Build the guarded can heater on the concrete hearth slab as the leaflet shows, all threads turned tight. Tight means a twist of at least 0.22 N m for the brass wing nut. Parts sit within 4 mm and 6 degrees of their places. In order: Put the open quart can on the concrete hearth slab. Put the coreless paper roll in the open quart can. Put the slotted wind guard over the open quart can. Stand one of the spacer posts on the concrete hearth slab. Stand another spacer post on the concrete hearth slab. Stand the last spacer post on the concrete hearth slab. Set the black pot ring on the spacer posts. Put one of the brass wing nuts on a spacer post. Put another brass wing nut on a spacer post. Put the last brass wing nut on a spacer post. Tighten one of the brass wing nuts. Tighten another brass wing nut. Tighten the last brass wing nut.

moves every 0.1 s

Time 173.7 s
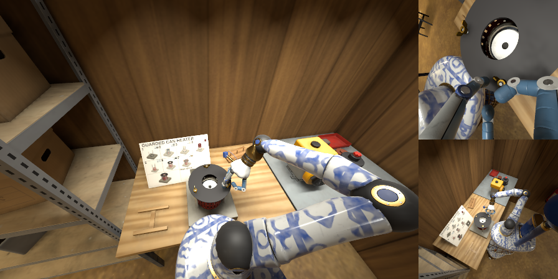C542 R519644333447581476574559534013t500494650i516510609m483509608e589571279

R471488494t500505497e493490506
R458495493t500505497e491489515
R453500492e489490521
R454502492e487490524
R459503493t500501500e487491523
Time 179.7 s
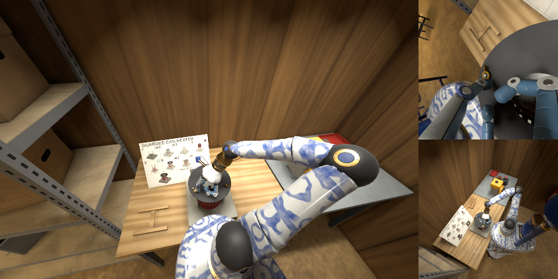C542 R488650329447581476574559534011t500502645i516510609m483509608e578563298

hold
Rt500499501
Rt500498502
R499500499t500497502
R495500493t500496502
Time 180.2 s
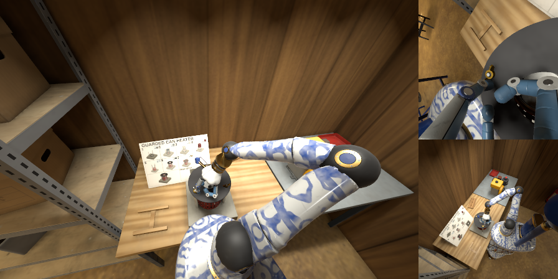C542 R488650328447581476574559534012t500503645i516510609m483509608e578563297

R491500488
R486500492t500495502
R483500500
R485500508t500494503
R489500511t500492504
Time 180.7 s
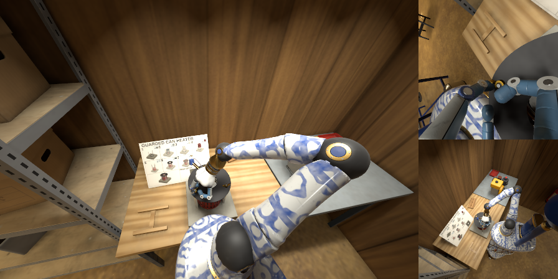C542 R481650327447581475574559534012t500504644i516510609m483509608e574561302

R492500513t500491505
R494500514t500491505
R495500513t500491505
Rt500491505
hold
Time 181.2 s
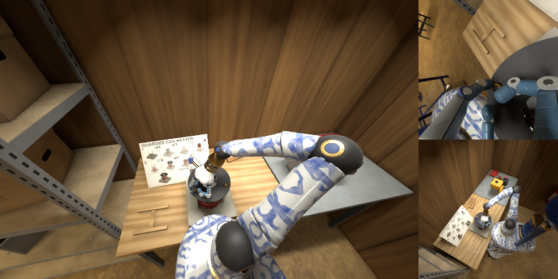C542 R481650329447581474574559534010t500501646i516510609m483509608e573561305

hold
R498499504t500492504
R501496498e506500490
R502488496e507499486
R505479497t500496501e506497483
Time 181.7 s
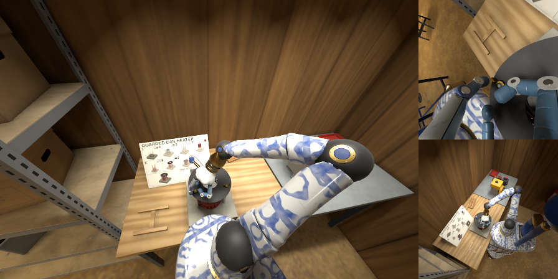C542 R482646326447581476574559534014t500493650i516510609m483509608e575561300

R512474506t500504498e507499482
R519473517t500506497e508503486
R526475526t500506497e508506492
R530477531t500504498e507506497
R532478532e505506501
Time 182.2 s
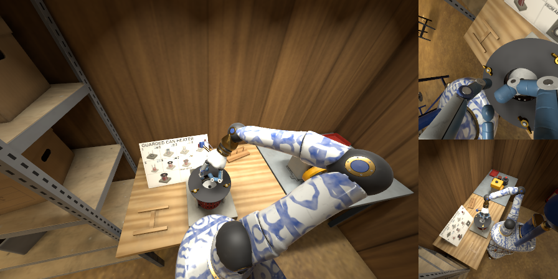C542 R495632338446581476573559534010t500499647i516510608m483509608e579562293

R531479532e503505504
R531479532e502505508
R531479532e501505510
R530480531e499504512
R526483527e498504512
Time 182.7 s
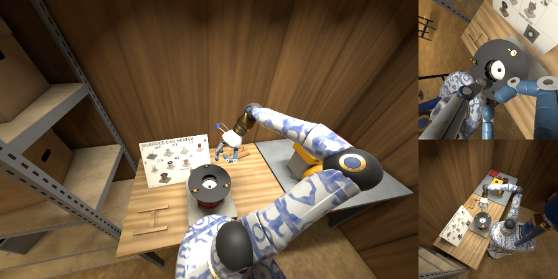C542 R511620355446581476573559534010t500500647i516510609m483509608e580565297

R519487520e498503510
R513492513500500499500e498502508
R507496507
hold
hold
hold
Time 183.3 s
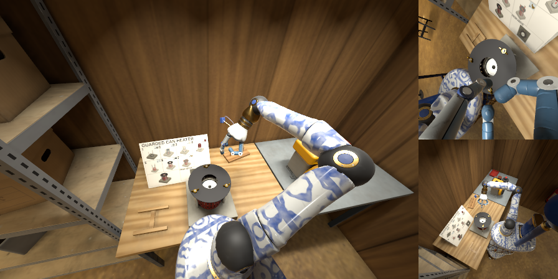C542 R516617360447581476574559534010t500500647i516510608m483509608e580566300

Rt500496502i501500504m500501504
Rt500476507i508505521m492505521
Rt500448508i529516537m471517537
Rt500430499i543525533m457525533
Rt500447495i545526517m455526517
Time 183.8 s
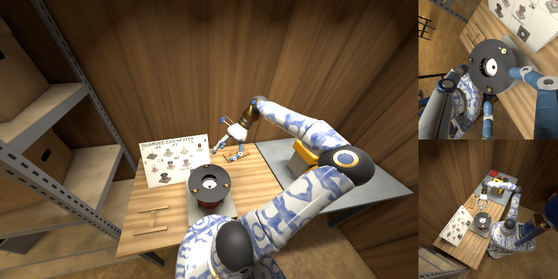C542 R516617360447581476574558534100t500440654i549529647m451529647e580566300

Rt500467492
Rt500486495i514508498m486508499
hold
hold
hold
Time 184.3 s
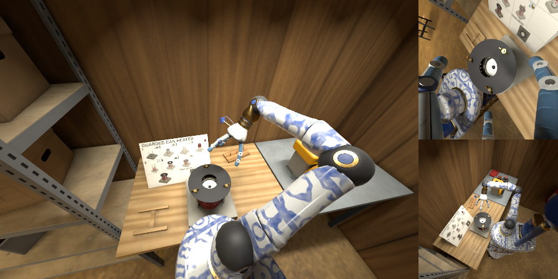C542 R516617360447581476574558534142t500418647i570541647m429541647e580566300

hold
hold
hold
hold
hold
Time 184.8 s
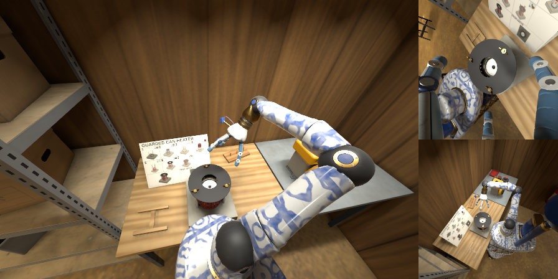C542 R516617360447581476574558534142t500418647i571541647m429541647e580566300

hold
hold
hold
hold
hold
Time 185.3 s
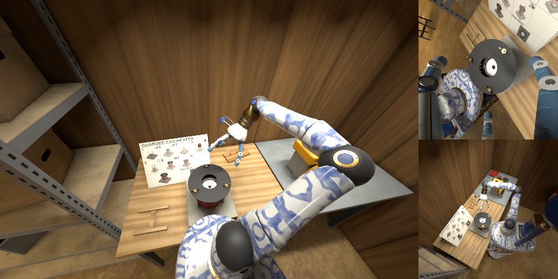C542 R516617360447581476574558534142t500418647i571541647m429541647e580566300

done
